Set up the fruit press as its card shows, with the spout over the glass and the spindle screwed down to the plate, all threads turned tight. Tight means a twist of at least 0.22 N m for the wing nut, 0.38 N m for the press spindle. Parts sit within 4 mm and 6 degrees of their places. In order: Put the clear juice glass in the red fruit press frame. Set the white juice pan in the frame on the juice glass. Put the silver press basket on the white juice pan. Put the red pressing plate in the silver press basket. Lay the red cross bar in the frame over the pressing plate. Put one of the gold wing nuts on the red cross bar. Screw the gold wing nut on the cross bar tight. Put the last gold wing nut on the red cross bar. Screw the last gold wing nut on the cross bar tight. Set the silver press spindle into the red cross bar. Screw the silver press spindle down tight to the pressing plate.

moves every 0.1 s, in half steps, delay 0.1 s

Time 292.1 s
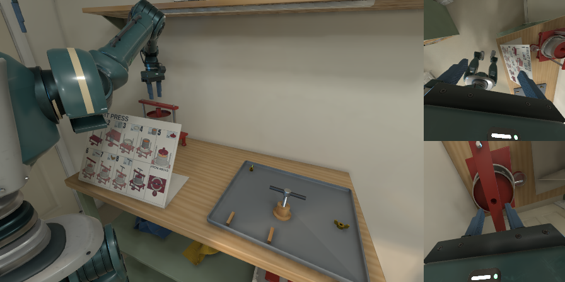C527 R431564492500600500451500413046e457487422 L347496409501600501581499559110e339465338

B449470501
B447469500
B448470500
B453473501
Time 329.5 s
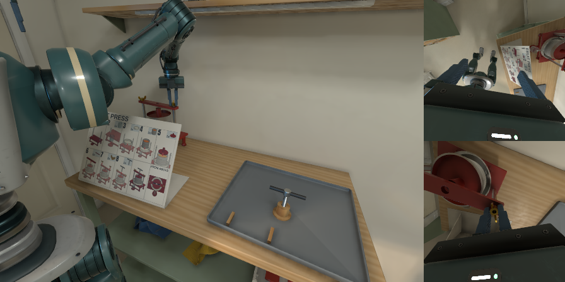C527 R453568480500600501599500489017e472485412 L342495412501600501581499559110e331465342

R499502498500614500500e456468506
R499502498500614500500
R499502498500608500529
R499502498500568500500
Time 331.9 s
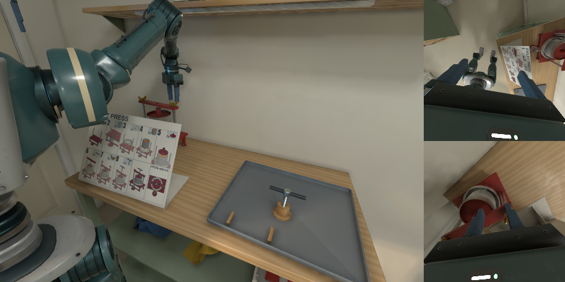C527 R452565488499600501572501430045e465485417 L342495412501600501581499559110e331465342

R485500460499484498500
R470500463499484498500
R457500469500484500500
R456500482500482500500
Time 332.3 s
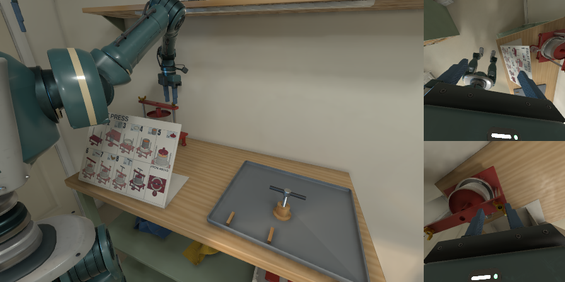C527 R447565480500600501580501440046e467481413 L342495412500600501581499559110e331465342

R463500496498482501500
R475500512498484501500
R485500525500484500500
R501500533501482502500
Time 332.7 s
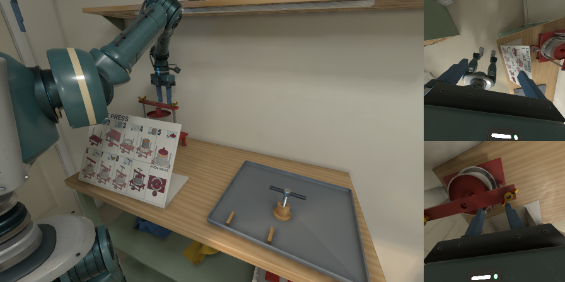C527 R442565482500600500587500450046e464482415 L342495412500600501581499559110e331465342

R515500536501482502500
R527502532500482500500
R531502525500482500500
R531502506500482500500
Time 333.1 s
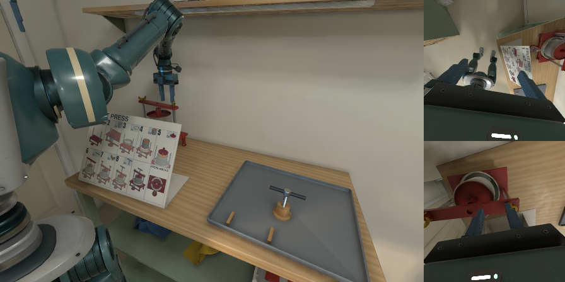C527 R446566488500600500593500462046e465487419 L342495412501600501581499559110e331465342

R525500488500484500500
R520500472502484499500
R509502460500482500500
R495502453499482498500
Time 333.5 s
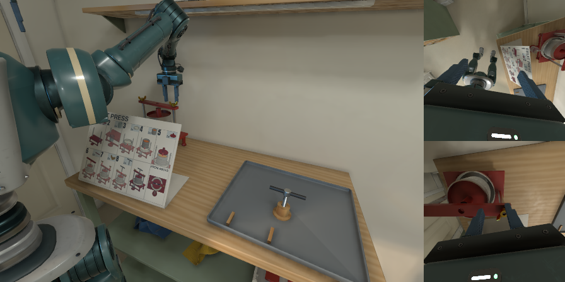C527 R450565484499600501597501474046e470486414 L342495412501600501581499559110e331465342

R485502452499484498500
R485500467
hold
hold
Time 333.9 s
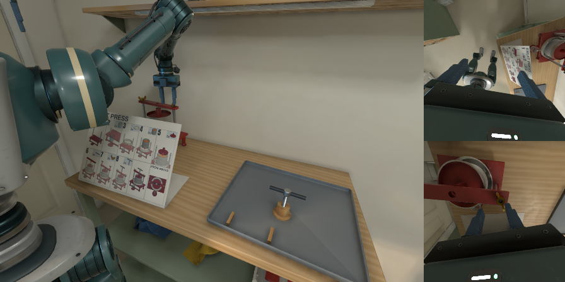C527 R448566477500600501598500481046e472484411 L342495412501600501581499559110e331465342

hold
R487498492500492500500
R475498485500484500500
R469500494500482500500
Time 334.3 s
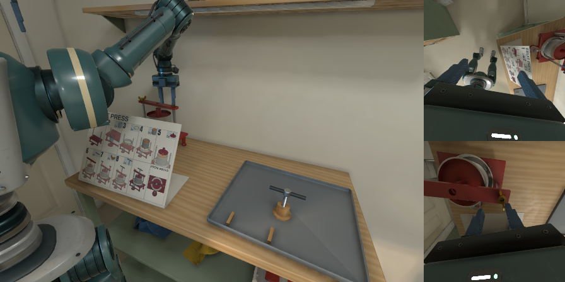C527 R446566476501600501599500486046e472483410 L342495412500600501581499559110e331465342

R472500509498482501500
R482500527498484501500
R494500538501484502500
R505500540501482502500
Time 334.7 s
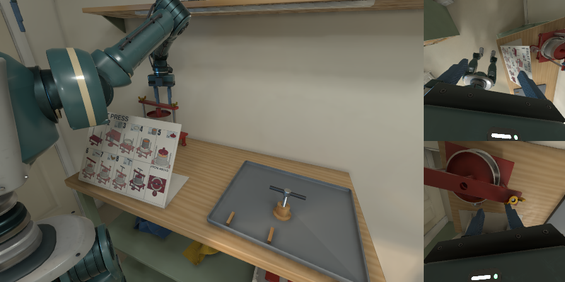C527 R442566480500600500600500498046e470486414 L342495412500600501581499559110e331465342

R514500539501482502500
R524502525500482500500
R527502508502482499500
R529502490502482499500
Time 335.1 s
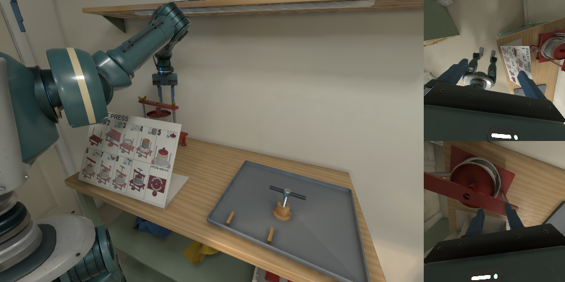C527 R446566485499600501599501512045e470489417 L342495412501600501581499559110e331465342

R527502472500482500500
R520502458500484500500
R511502452499484498500
R497500449499482498500
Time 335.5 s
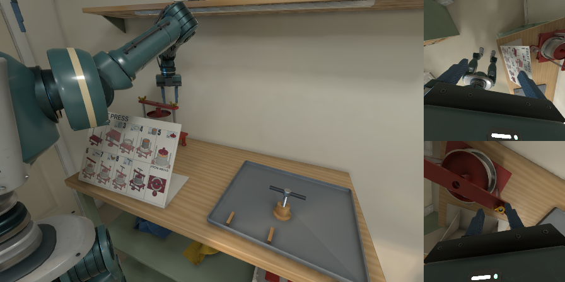C527 R450566478500600501597500524046e477489410 L342495412501600501581499559110e331465342

R488498457499482498500
R478500474498484501500
R473502492498484501500
R471502510500482500500
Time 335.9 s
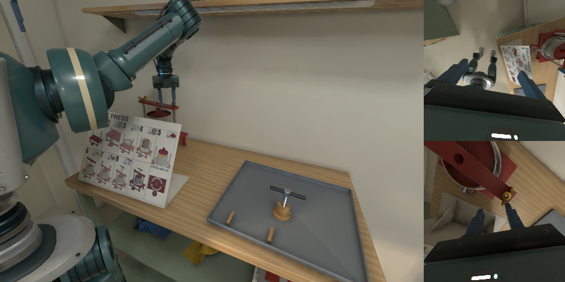C527 R447566472500600501593500536046e478487408 L342495412500600501581499559110e331465342

R474500525500482500500
R483500536500484500500
R492500542501482502500
R506500537501482502500
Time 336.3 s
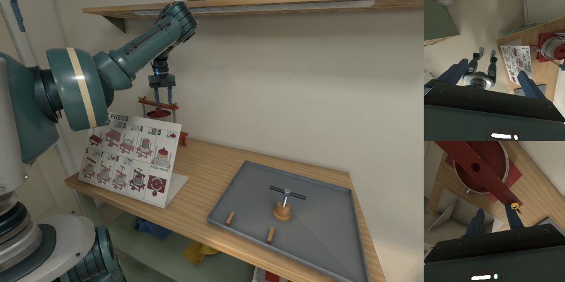C527 R443566478500600500588500548046e475490413 L342495412500600501581499559110e331465342

R518500526500482500500
R528500510500482500500
R534502494500482500500
R536502478502484499500
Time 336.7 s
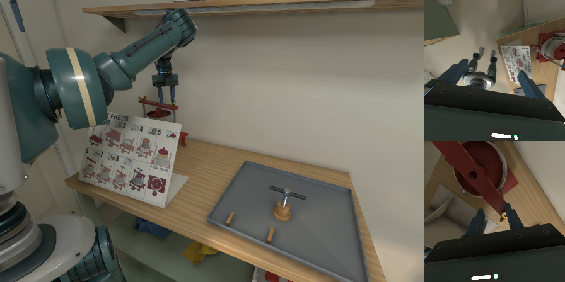C527 R447566481500600500581500559046e477493414 L342495412501600501581499559110e331465342

R533502470502484499495
R525506488
R518512512498496501490
R508514519
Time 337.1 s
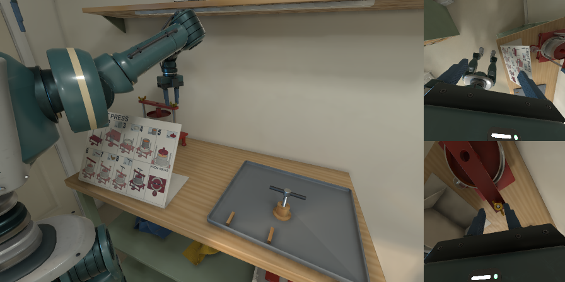C527 R453567479500600501576500565034e481495411 L342495412501600501581499559110e331465342

R501514509500500500466
hold
R499502498
hold
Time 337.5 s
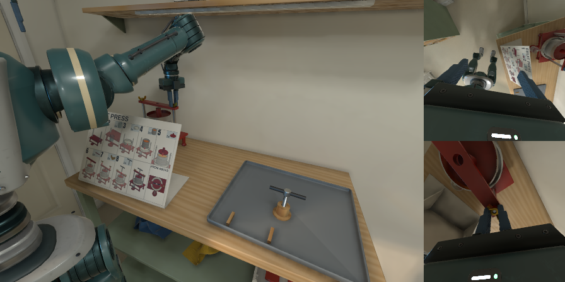C527 R453569480500600501576500565016e481496412 L342495412501600501581499559110e331465342

R500500500500508500500
R500500500500544500500
R500500500500582500500
R500500500500598500500
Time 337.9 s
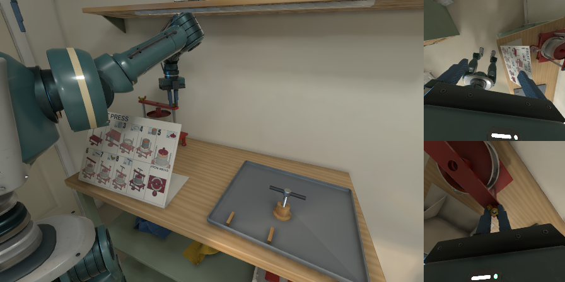C527 R453569480500600501592500539016e479494412 L342495412501600501581499559110e331465342

R500500500500598500500
R500500500500592500500
R500500500500586500500
R500500500500578500500
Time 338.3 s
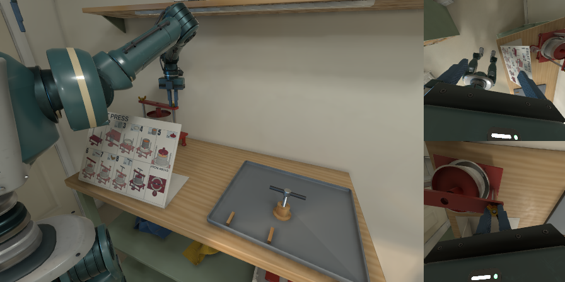C527 R453569480500600501597500474016e475489412 L342495412500600501581499559110e331465342

R500500500500566500500
R500500500500542500500
hold
hold
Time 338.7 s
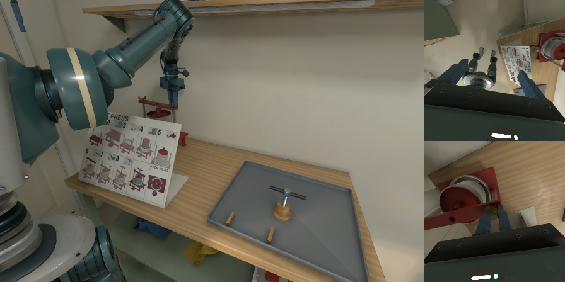C527 R453569480500600501585501448017e473487412 L342495412500600501581499559110e331465342

hold
R500500500500506500523
hold
hold
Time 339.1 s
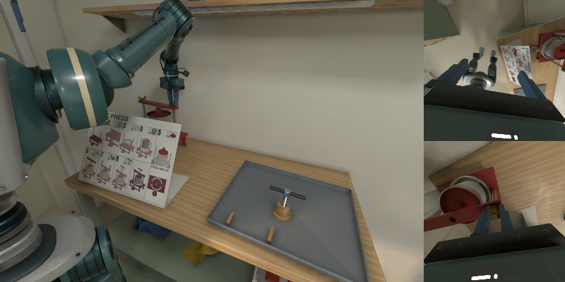C527 R453569480500600501584501446031e473486412 L342495412501600501581499559110e331465342

hold
hold
hold
R500486500
R500460500
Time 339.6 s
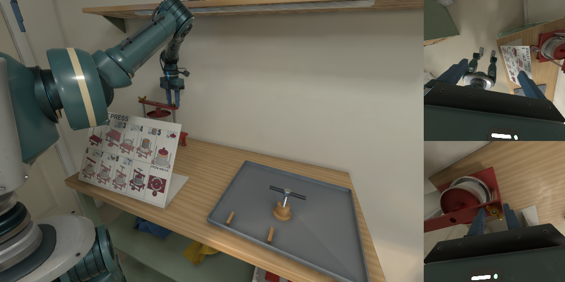C527 R453569480500600501584501445040e473486412 L342495412501600501581499559110e331465342

R511440488500504500500
R534434465500512500500
R559454441500522500500
R576492424500530500500
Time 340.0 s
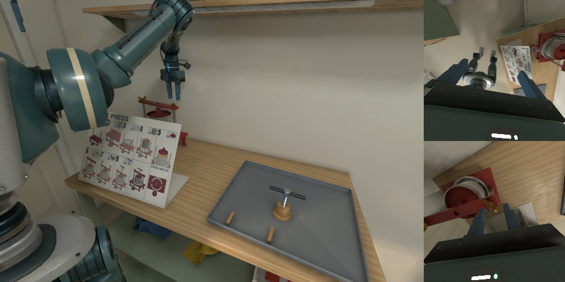C527 R458557475500600502580501440040e476480402 L342495412501600501581499559110e331465342

R582524415497532499500
R584536414497534499500
R584538414500534500500
R584538414500534500500
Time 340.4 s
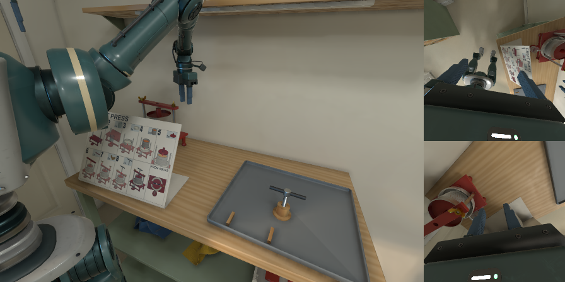C527 R476561458500600501563501423040e482476387 L342495412501600501581499559110e331465342

R584536414499532498500
R585536415497532499500
R585538415497532499500
R584538414499534498500
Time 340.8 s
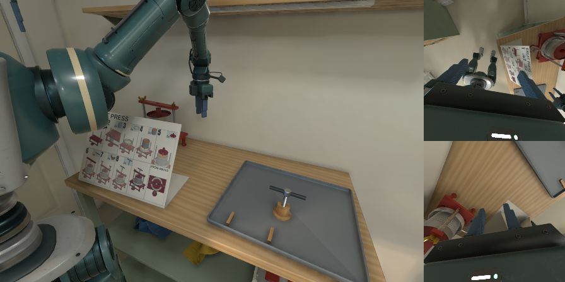C527 R494569440500600501543501410040e485475375 L342495412501600501581499559110e331465342

R584536414499534498500
R584536414500534500500
R585536415500532500500
R585536415499532498500
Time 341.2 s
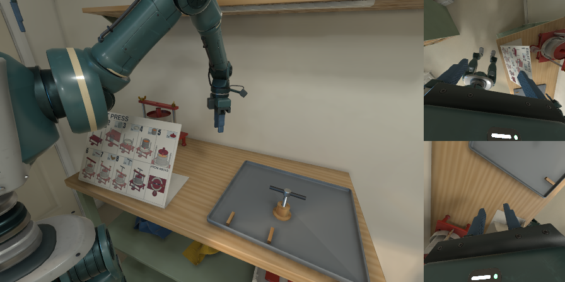C527 R512577421500600502519502402040e487477366 L342495412501600501581499559110e331465342

R583538417499532498500e522526465
R583536417499534498500e526532463
R584536414500534500500
R584538414500532500500e521534478
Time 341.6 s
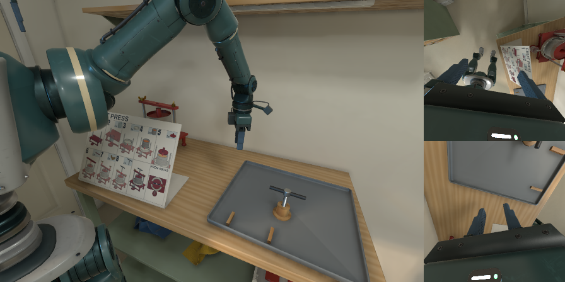C527 R530585403501600502494502400040e493483358 L342495412501600501581499559110e331464342

R584538414499532498500e520536491
R583536417499534498500
R582534418499532498500
R580534419500530500500
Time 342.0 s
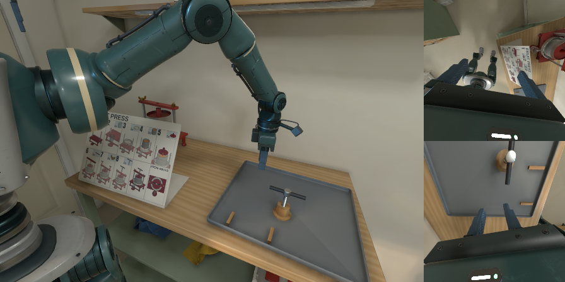C527 R548593385501600502470502405040e498493355 L342495412501600501581499559110e331465342

R568530429500526500500
R550524449499520498500
R529514471499512498500
R512504489
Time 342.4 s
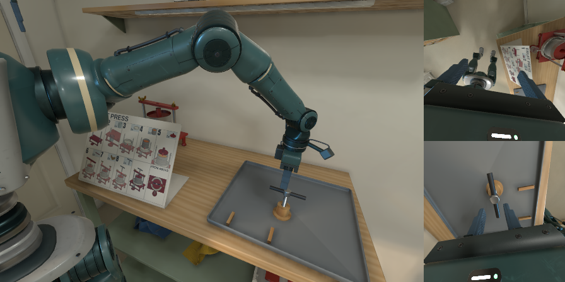C527 R561599371501600502454502411040e501503351 L342495412501600501581499559110e331465342

R503500498
hold
hold
R501522502
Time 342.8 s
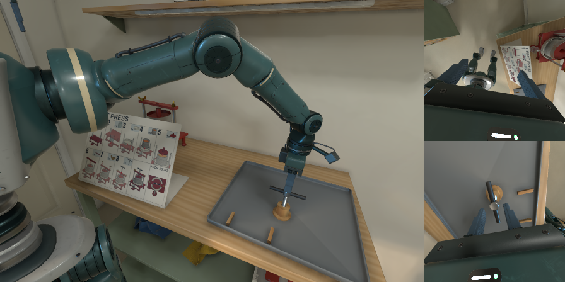C527 R562599370501600502453502412040e501503351 L342495412501600501581499559110e331465342

R501544502
R501556502
R502554499499502498500
R500546500
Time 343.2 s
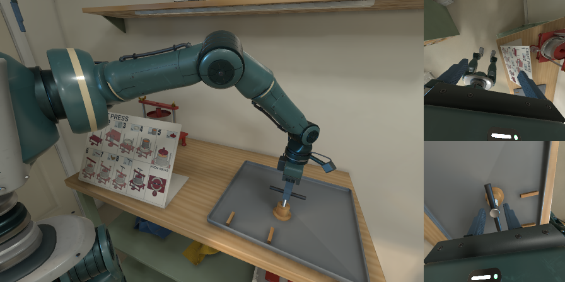C527 R562609370501600502452502412040e504510353 L342495412501600501581499559110e331465342

R500534500
R500518500
hold
hold
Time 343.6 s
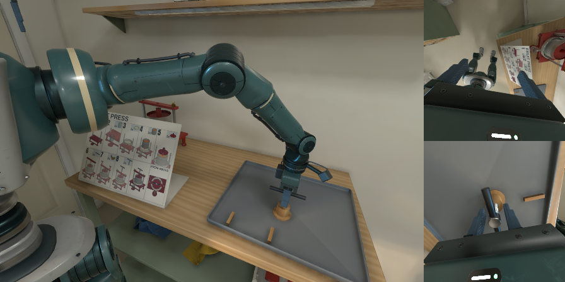C527 R562614370501600501452502412040e504514353 L342495412501600501581499559110e331465342

R500498500500500500460
hold
R500500500
hold
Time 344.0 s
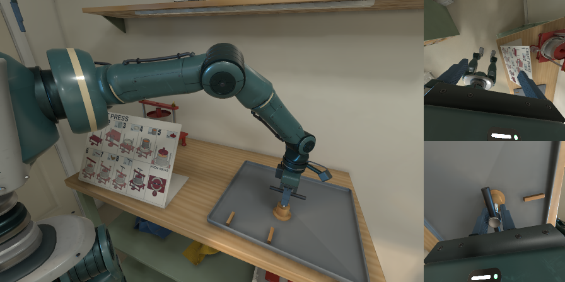C527 R562614370501600501452502412022e504514353 L342495412501600501581499559110e331465342

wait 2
R500498500
R500486500
R500470500
R499456498
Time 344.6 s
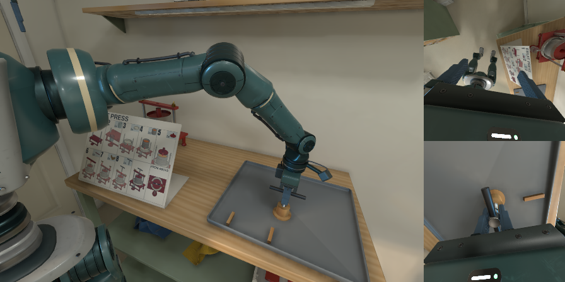C527 R562612370501600501452502412021e504511353 L342495412500600501581499559110e331465342

R500452500
R500458500
R500468500
R500482500
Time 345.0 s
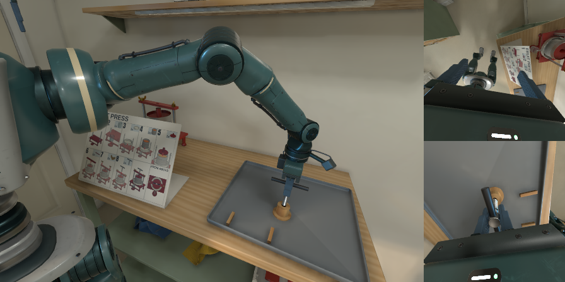C527 R562603370502600501452502412021e502505353 L342495412500600501581499559110e331465342

hold
hold
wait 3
R501500497
hold
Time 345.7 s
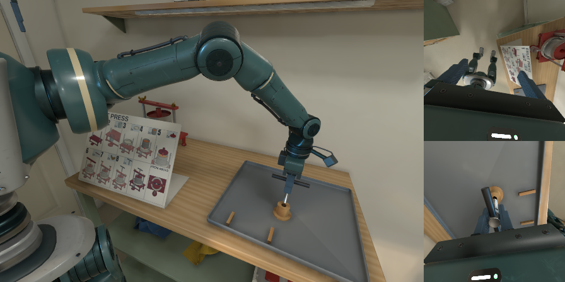C527 R562602370501600501452502412021e502505352 L342495412501600501581499559110e331465342

hold
hold
R484492518500486500500e495486496
R465482541500472500500
R445474564500458500500
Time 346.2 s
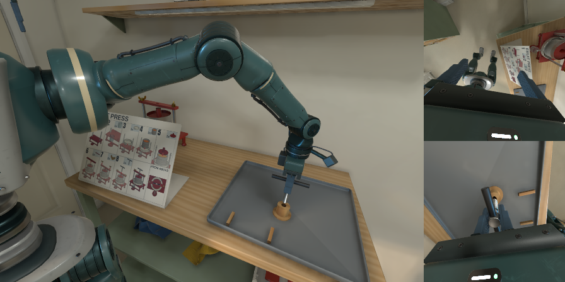C527 R560601373502600502458502409021e501502352 L342495412500600501581499559110e331465342

R429468577498446501500
R418466582498440501500
R414464580501438502500
R412464577501440502500e477456509
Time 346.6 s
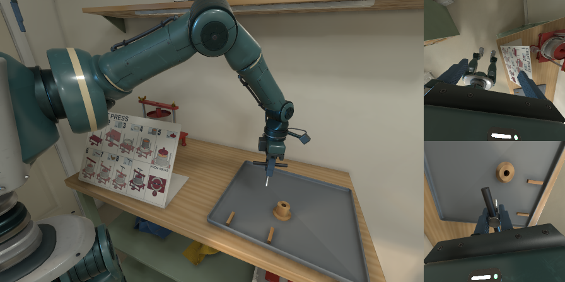C527 R545595389502600500497500400021e496490358 L342495412500600501581499559110e331465342

R409464576501440502500
R406466576501438502500
R406466571501438502500
R404464568501440502500
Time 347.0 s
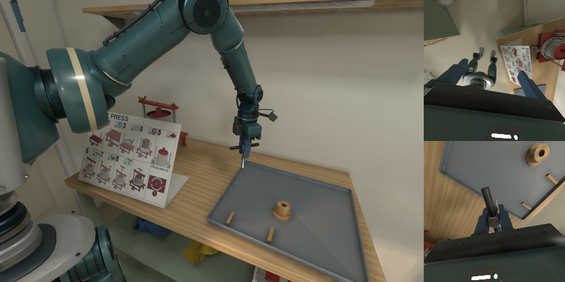C527 R525587405501600501541500409021e491481361 L342495412500600501581499559110e331465342

R402464566500440500500
R402466566500438500500e486482515
R401466565501438502500
R400464563501440502500
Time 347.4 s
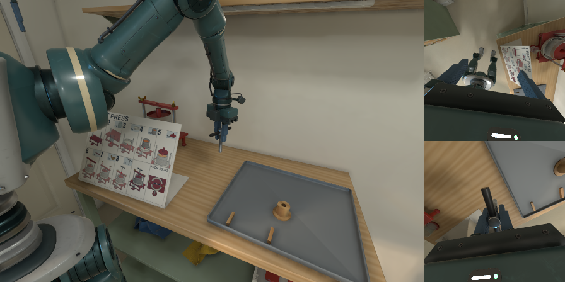C527 R504580420501600501577499436021e488477365 L342495412500600501581499559110e331465342

R399464561501440502500
R396466561501440502500
R396466561500438500500
R398466560500438500500e517528539
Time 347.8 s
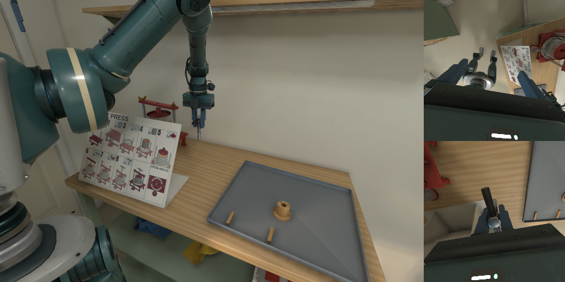C527 R482573433501600501597499476021e486476372 L342495412500600501581499559110e331465342

R397466563501440502500e524540546
R399464564501440502500e516538562
R401464565498440501500e501532577
R402464569501438502500e493536585
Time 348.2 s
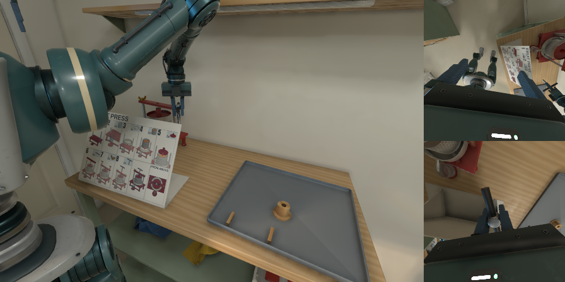C527 R461565446501600501598499521021e489484385 L342495412500600501581499559110e331465342

R405466574501438502500e480530588
R410466578501440502500e467526593
R415464582501440502500e457524593
R427464591501440502500e442514585
